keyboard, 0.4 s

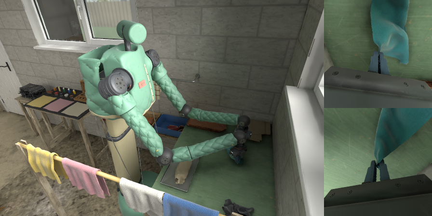R 470 1076 984, 8 100 -2, 89 -7 44, 10. L 557 1076 1153, 8 100 -3, -81 8 58, 3. Base. Camera 1974, -3 53 85, 100 6 0

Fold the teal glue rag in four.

R> a12 r30 s2 e12 l4 x2 L> a13 r30 w8 k2 q3 l3
